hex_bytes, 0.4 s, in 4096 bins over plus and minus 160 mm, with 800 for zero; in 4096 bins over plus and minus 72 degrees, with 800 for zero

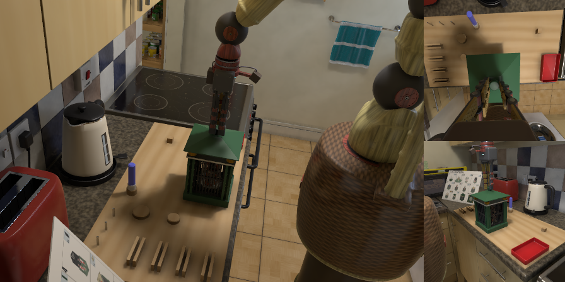R 80 575 986, 0 100 0, 17 0 99, 24. Camera 1738, 6 54 84, 99 -11 0

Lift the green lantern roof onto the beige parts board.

8018077D3800800800E88
